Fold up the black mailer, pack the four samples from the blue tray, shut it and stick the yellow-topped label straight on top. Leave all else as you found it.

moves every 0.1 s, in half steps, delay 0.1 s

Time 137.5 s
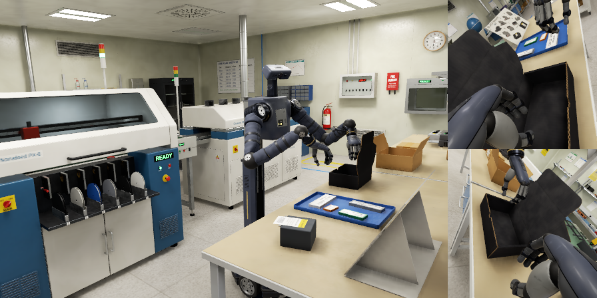C511 R634610684514599503597486518030t515524624i521569625m504569626r488569621l472572609e538606691 L690614726499599490508510599030t515476624i521431625m504430625r488431622l472428609e682603825

R499500502 L429452555497488501500
L428452556497486501500e488512528
L428452556497486501500e488510519
L432454552498488499500
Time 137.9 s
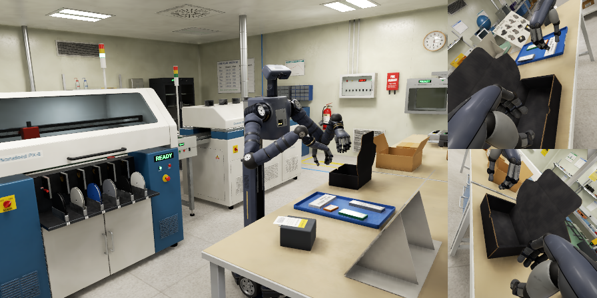C511 R634610684514599503597486518030t515524624i521569625m504569626r488569621l472572609e538606691 L674603738500599487498513599030t515476624i521431625m504430625r488431622l472428609e680605832

L455470533500492500500
hold
hold
hold
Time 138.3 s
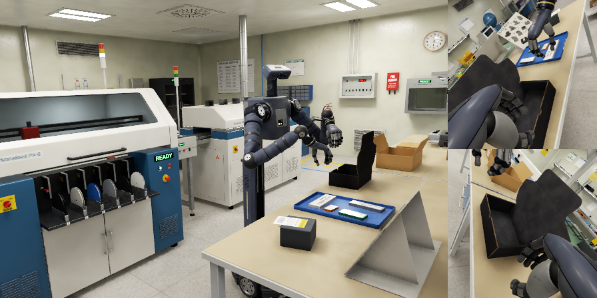C511 R634610684514599503597486518030t515524624i521569625m504569626r488569621l472572609e538606691 L666598744501599486493514599030t515476624i521431625m504430625r488431622l472428609e679606833

L500500500
B500500496
B500500489
B500500480
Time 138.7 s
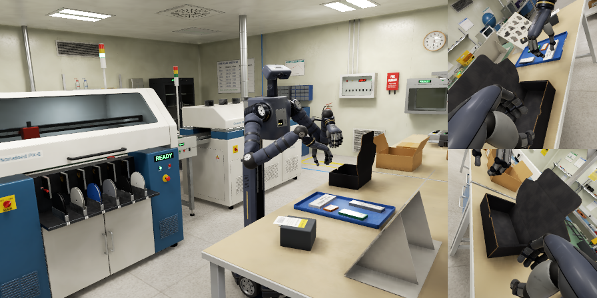C511 R633610684514599503598486517030t515524624i521569625m504569626r488569621l472572609e537606691 L666598743501599486494514599030t515476624i521431625m504430625r488431622l472428609e679606833

B500500471
R498500499 B500500463
L498500499 B500500455
R498500499 B500500449
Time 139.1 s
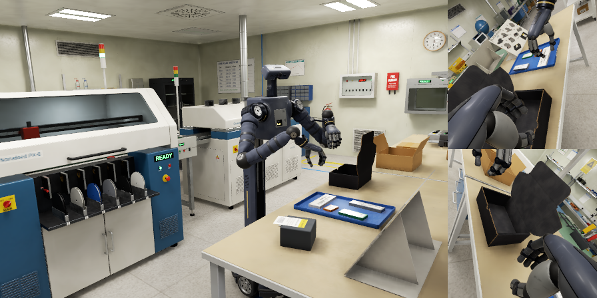C511 R621610678514599501599486508030t515524624i521569625m504569626r488569621l472572609e528606694 L660598735499599486504514599030t515476624i521431625m504430625r488431622l472428609e682606824

R498500499 L498500499 B500500442
R498500499 B500500437
B500500431
R497500501 B500500427
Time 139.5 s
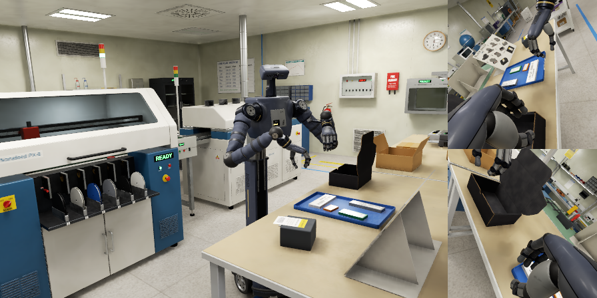C511 R598610671514599499598486490030t515524624i521569625m504569626r488569621l472572609e511606703 L647598719497599487522513597030t515476624i521431625m504430625r488431622l472428609e684606804

B500500424
B500500422
B500500420
B500500419
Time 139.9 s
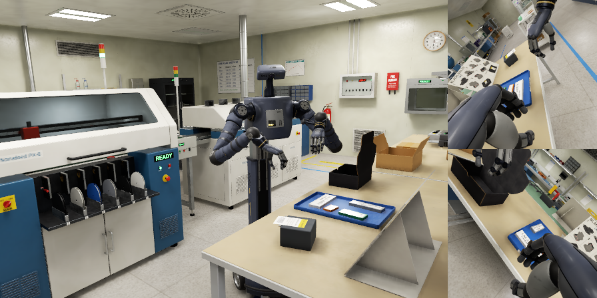C511 R567610669513599496593486467030t515524624i521569625m504569626r488569621l472572609e490606720 L626598704494599488544513589030t515476624i521431625m504430625r488431622l472428609e682606779

L498498499 B500500419
B500500420
L499500502 B500500422
B500500425
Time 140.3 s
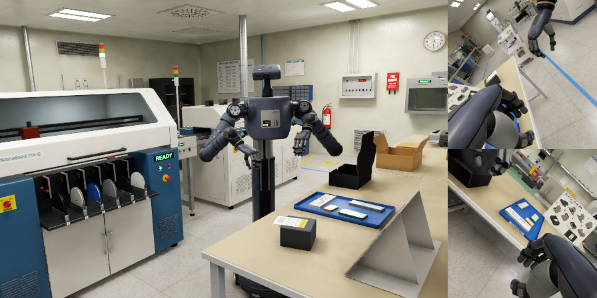C511 R535610674512599492582486445030t515524624i521569625m504569626r488569621l472572609e473606743 L601598694491599490564513575030t515476624i521431625m504430625r488431622l472428609e673606752

L502500501 B500500429
B500500434
B500500440
B500500446
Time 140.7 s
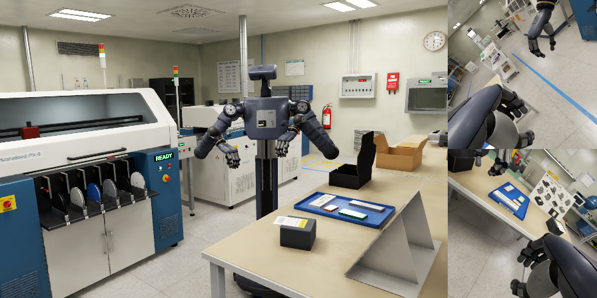C511 R510610685510599490569486429030t515524624i521569625m504569626r488569621l472572609e463606766 L578598690489599492579513560030t515476624i521431625m504430625r488431622l472428609e661606731

L502500501 B501500453
B501500460
R501500498 B500500468
R503500499 B500500476
